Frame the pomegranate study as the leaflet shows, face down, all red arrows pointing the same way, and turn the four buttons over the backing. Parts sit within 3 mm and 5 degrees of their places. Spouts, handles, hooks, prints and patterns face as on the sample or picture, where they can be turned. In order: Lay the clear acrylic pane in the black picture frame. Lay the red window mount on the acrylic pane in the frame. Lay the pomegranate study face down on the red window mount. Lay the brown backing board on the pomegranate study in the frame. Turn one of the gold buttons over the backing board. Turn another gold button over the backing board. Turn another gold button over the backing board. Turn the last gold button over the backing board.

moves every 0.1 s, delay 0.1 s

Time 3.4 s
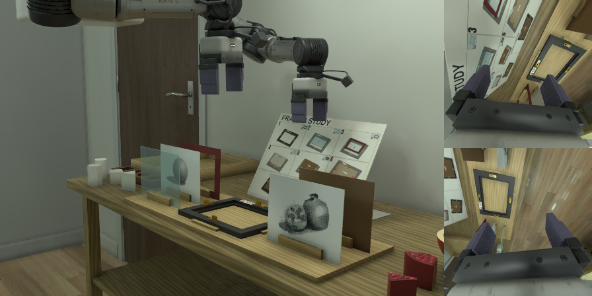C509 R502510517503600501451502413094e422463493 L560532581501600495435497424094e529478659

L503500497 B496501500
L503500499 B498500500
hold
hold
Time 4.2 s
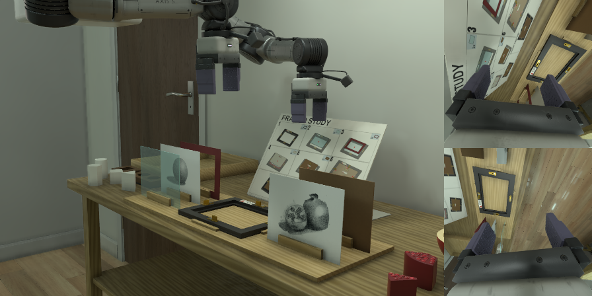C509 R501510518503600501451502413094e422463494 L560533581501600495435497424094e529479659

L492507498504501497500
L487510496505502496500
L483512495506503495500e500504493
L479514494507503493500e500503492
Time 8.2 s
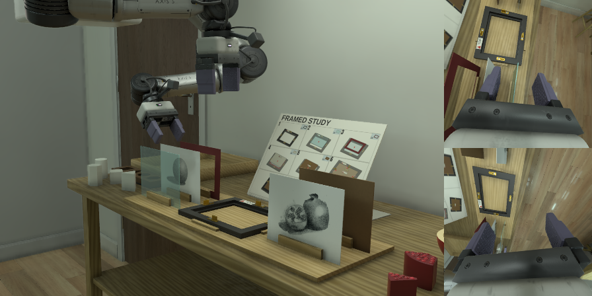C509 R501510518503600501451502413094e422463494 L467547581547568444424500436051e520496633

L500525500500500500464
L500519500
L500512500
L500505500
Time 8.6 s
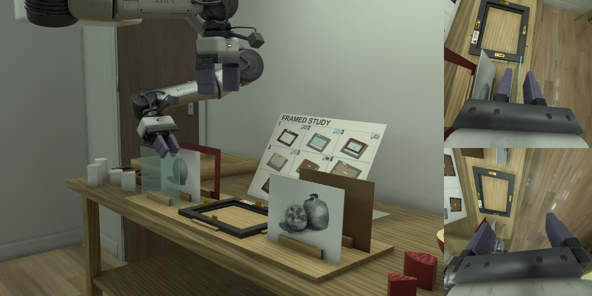C509 R501510518503600501451502413094e422463494 L467555581548568444424500435016e518497633

hold
L500500500500501501485
hold
L501500500500500500500
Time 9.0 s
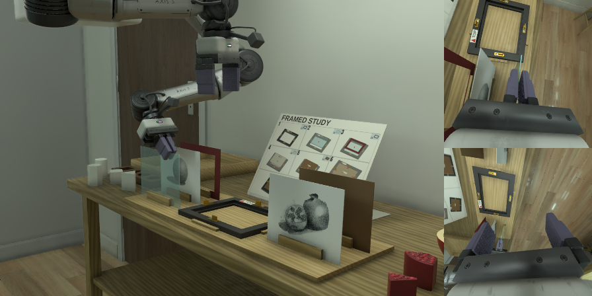C509 R501510518503600501451502413094e422463494 L467556581546568444423500436002e518497633

L500500500
hold
R498499498 L500497500
R495498496 L500494500
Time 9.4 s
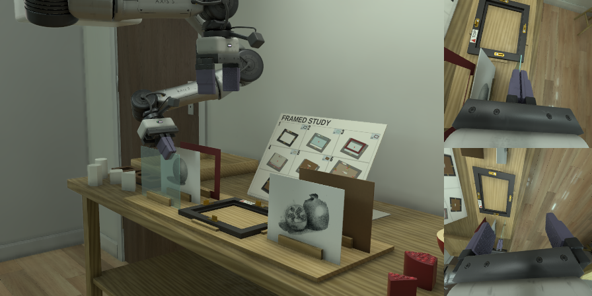C509 R501510518503600501451502413094e422463494 L467555581547568444423500436001e518497633

R489496491 L500487500
R482493486 L500479500
R475491480 L502474497
R470489477 L506474493
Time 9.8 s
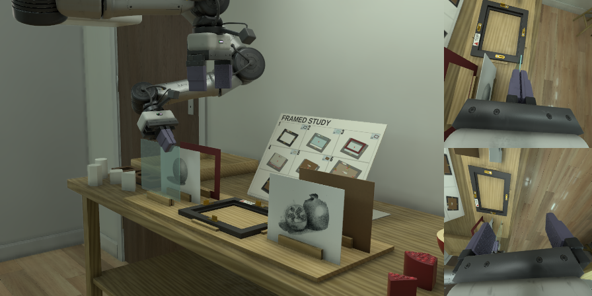C509 R494507512503600501451502413094e415462488 L468548580547568444423500436001e520495634

R467488475 L513478484
R466487474 L521484474e515485488
R467487473 L528492465e517482484
R467487474 L534497459e517480484
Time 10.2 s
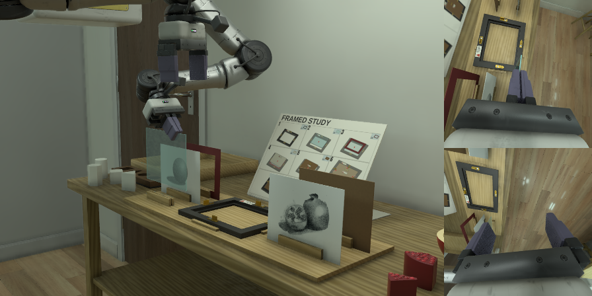C509 R478502500503600501451502413094e400460478 L477541569547568444423500436001e526490630

R470488476 L536499457e515481485
R473490479 L537499456e514481485
R480493485 L537500458501500499500e511483484
R486495490 L538501461502500497500e509484483
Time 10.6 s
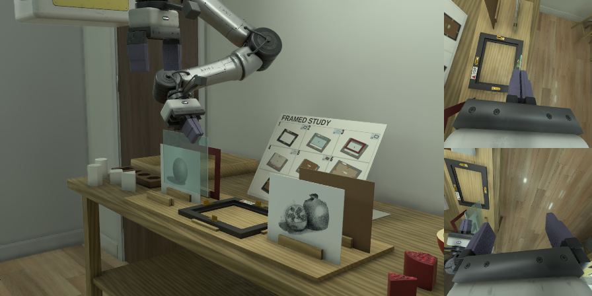C509 R469498493503600501451502413094e389458473 L491541553547568444423501436001e532482623

R493498495 L539503466505500495500
L541504470509500492500
R500500500 L541505477512499489500
L538506484513499487500
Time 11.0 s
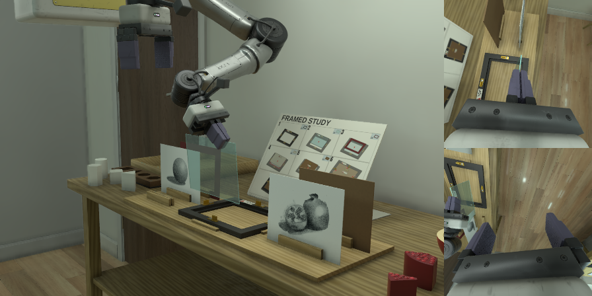C509 R467497492503600501451502413094e387457472 L508543540555569453425516436001e534477615

L532508494514499487500
L525510503514499487500
L519511508512500488500
L513513508510500490500
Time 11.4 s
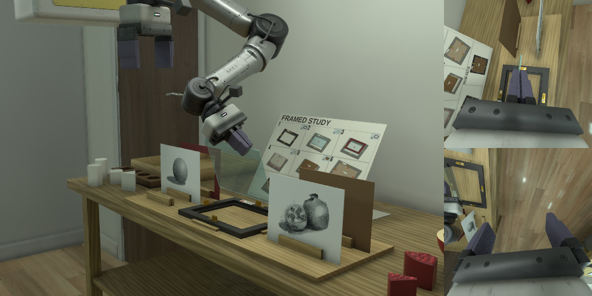C509 R467497492503600501451502413094e387457472 L519546540568565466430542441001e534476610

L508514506507500493500
L504515503
L501513502501500499500
L500509501
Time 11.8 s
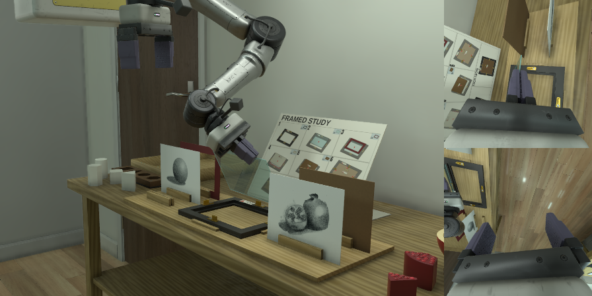C509 R467497492503600501451502413094e387457472 L522552541572563470433550444001e531478608

L500505500
hold
hold
L500500500
L500505501
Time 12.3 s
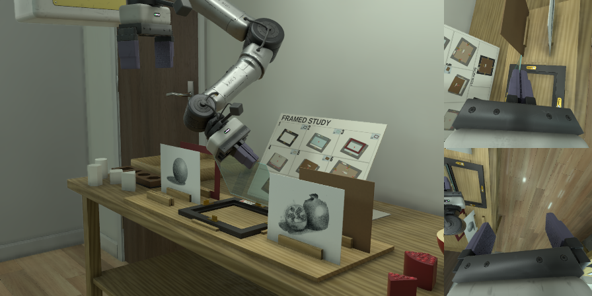C509 R467497492503600501451502413094e387457472 L522554541572563470433550444001e531479608

L500509501
L500512501
L501510500
L502506499
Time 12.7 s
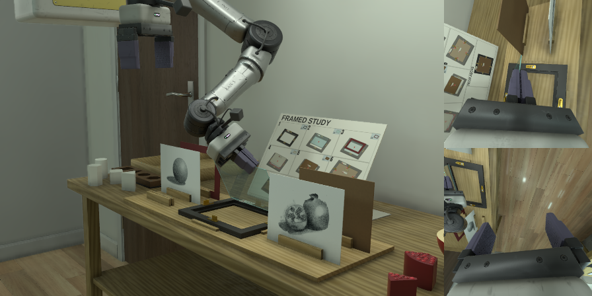C509 R467497492503600501451502413094e387457472 L522558542572563470433550444001e529481608

L503502497
L502501499499501499500
L500500501498501498500
L498501504498502498500
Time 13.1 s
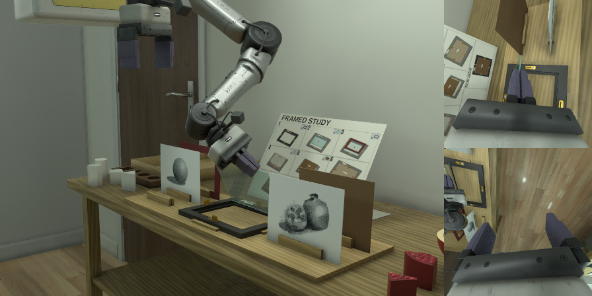C509 R467497492503600501451502413094e387457472 L523559542573561469434550444001e529481608

L498501504498502498500
L500501505498502499500
L502500505499501499535
hold
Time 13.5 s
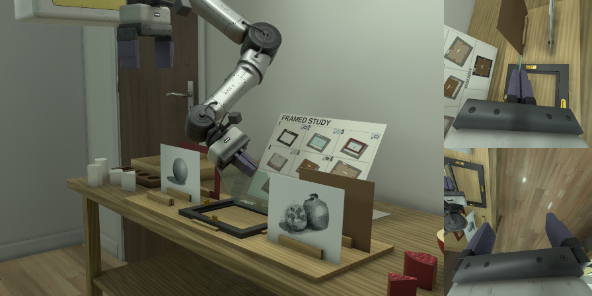C509 R467497492503600501451502413094e387457472 L523559543573559465433550445001e529481610

hold
hold
hold
hold
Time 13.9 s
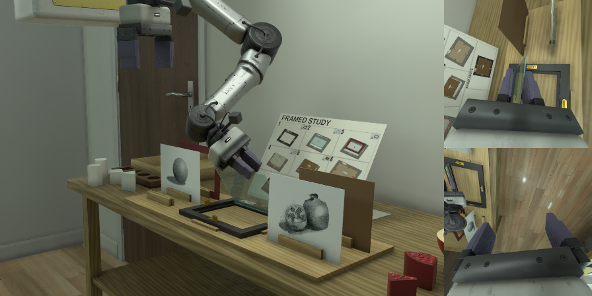C509 R467497492503600501451502413094e387457472 L523559544573559465433550445029e529481610

hold
hold
hold
L498502498
L495505496
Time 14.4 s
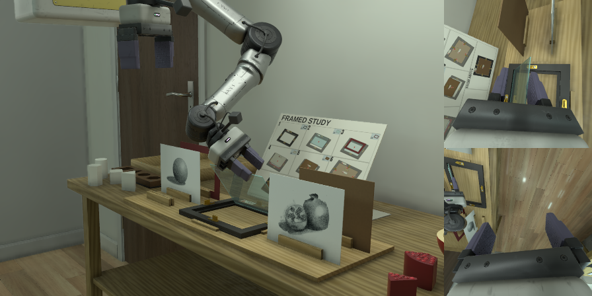C509 R467497492503600501451502413094e387457472 L523559543573559465434550445036e529482609

L489511492e491507488
L485515489
L484520487
L484523488
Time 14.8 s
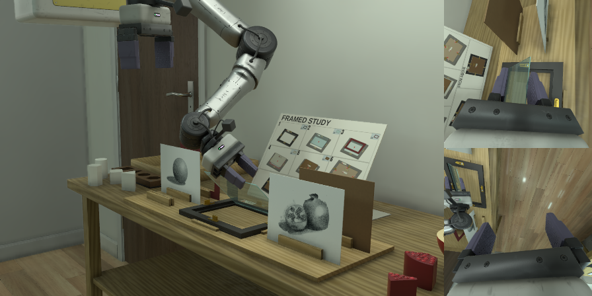C509 R467497492503600501451502413094e387457472 L517565539573559465434550445036e524486604

L486525489
L488524491
L491522493
L493519495
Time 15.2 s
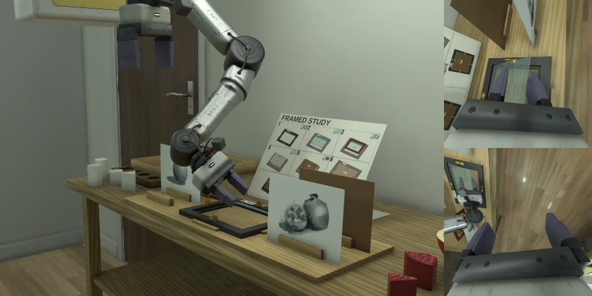C509 R467497492503600501451502413094e387457472 L512575535573559465434550445036e515493599

L495516496
L496513496
L495508496
L494505496
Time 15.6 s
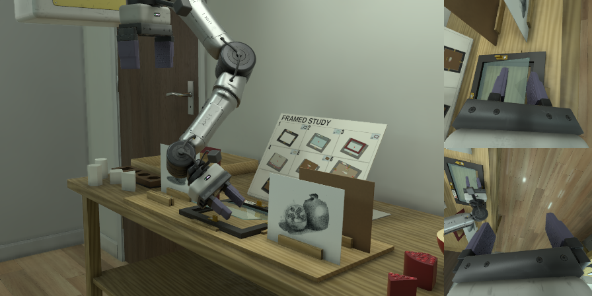C509 R467497492503600501451502413094e387457472 L510581533573559466434550445036e510496596

L494502496
L495500496
L497499497
L498500498
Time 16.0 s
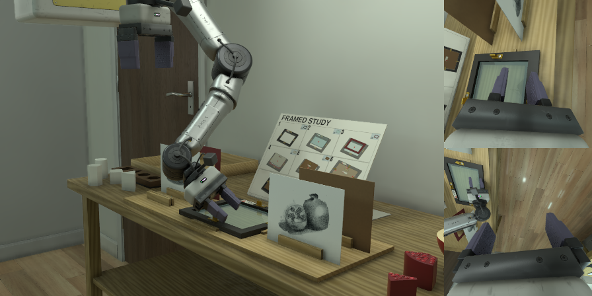C509 R467497492503600501451502413094e387457472 L508581532573559465434550445036e508497595

L499500499
hold
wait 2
L500496500
L500491500
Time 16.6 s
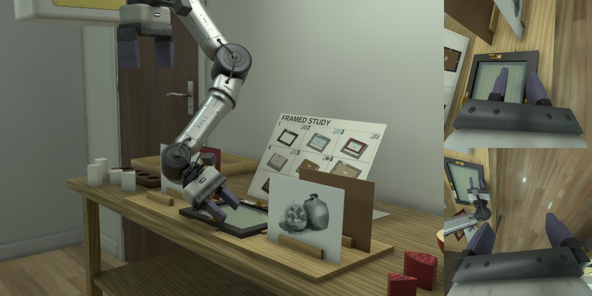C509 R467497492503600501451502413094e387457472 L508581532573559465433550445036e508496595

L500482502500500501500
L499475507499500501497
L498471516498500502500e525485514
L496469525496500504500e528484521
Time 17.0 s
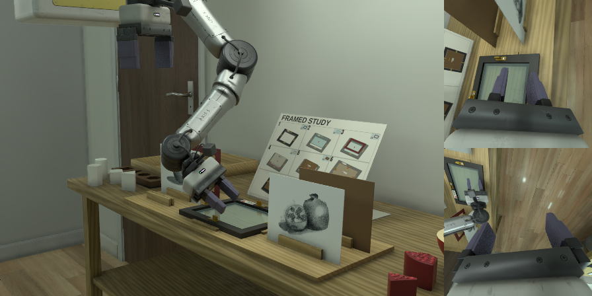C509 R467497492503600501451502413094e387457472 L507573533572560465433549444036e516492599

L494468536495500506500
L493469543495500507496
L492470546494500507500
L492470546494499507500
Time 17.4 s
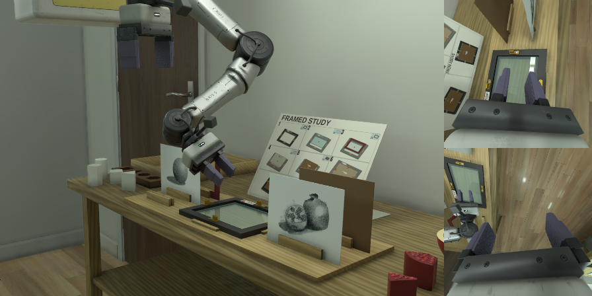C509 R467497492503600501451502413094e387457472 L505560548567563461429539442031e527485613

L491471547494499507500
L491473548494500507500
L491476550493500508500e514483544
L491480552493500508500
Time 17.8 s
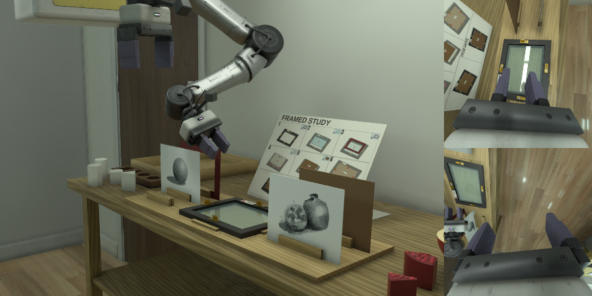C509 R467497492503600501451502413094e387457472 L501548568560566455426526438031e534479631

L490487552493499508500
L490494553493499509500
L490500551493500509500
L491504546494500507500
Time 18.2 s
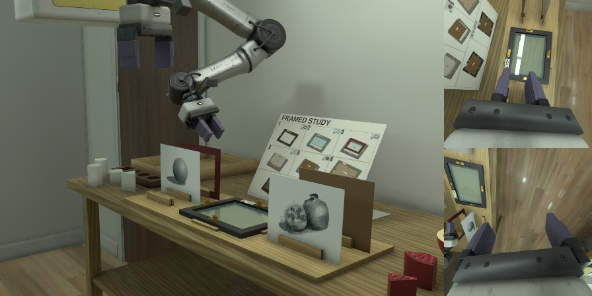C509 R467497492503600501451502413094e387457472 L497543589552568449424510436031e535473651

L493508534495500505500e497492524
L495510522497500504500e498496512
L499510511498500502500
L500508504
